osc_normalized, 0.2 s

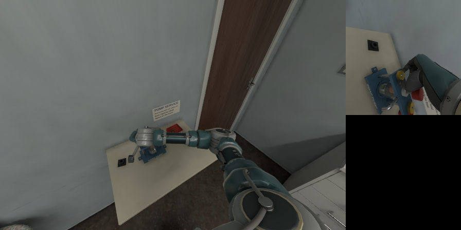R 574 -83 1045, 22 -29 -93, 84 55 3, 11, tips 13 29 124, 15 64 125, 7 45 63, -10 43 56, -22 42 51. Base. Camera 128 -46 1619, 66 -37 -66, -49 -87 0

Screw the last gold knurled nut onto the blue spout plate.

[0.000, 0.000, 0.003, 0.000, 0.000, 0.000, 0.70, -0.012, -0.053, 0.011, -0.004, 0.053, 0.011, 0.000, 0.000, 0.000, 0.000, 0.000, 0.000, 0.000, 0.000, 0.000, 0.000, 0.000, 0.000]
